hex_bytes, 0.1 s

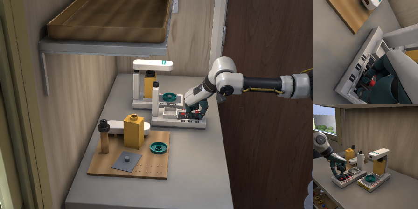R 159 674 1195, 17 94 31, -98 15 8, 2, tips 15 35 124, 16 59 125, 7 45 63, -10 43 56, -22 41 51. Base. Camera 715, 1 47 88, 100 -2 0

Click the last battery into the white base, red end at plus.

80C8018017F8815801F4A7FF7EE80180081E800800800800800800800800800800800800800
